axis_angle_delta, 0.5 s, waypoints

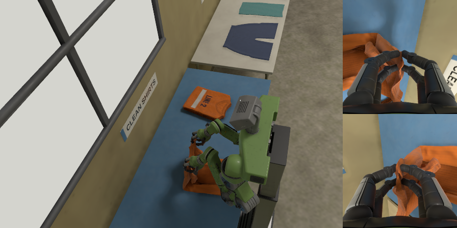R 402 -108 1079, 61 5 -79, -79 -5 -61, 0, tips 19 -9 144, 18 7 143, -18 8 144, -18 -8 145. L 387 109 1091, 61 5 -79, 79 6 61, 1, tips 18 9 144, 18 -7 143, -18 -9 143, -18 8 144. Base. Camera -28 935 2710, 31 -57 -76, -93 -33 -13

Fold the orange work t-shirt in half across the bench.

right position: 0.0 0.0 0.0; rotation: -0.07 -0.96 0.28 0.1; gripper: 0.0; thumb: -0.1 2.9 -1.9; index: 0.0 -3.8 -2.7; middle: 0.0 -3.9 -2.9; ring: 0.0 4.0 -3.1
left position: 0.0 0.0 0.0; rotation: -0.06 -1.00 -0.05 0.1; gripper: 0.0; thumb: 0.0 -2.7 -1.7; index: 0.0 3.6 -2.6; middle: 0.0 3.9 -2.8; ring: 0.0 -3.8 -2.8
base: 0.0 0.0 0.0
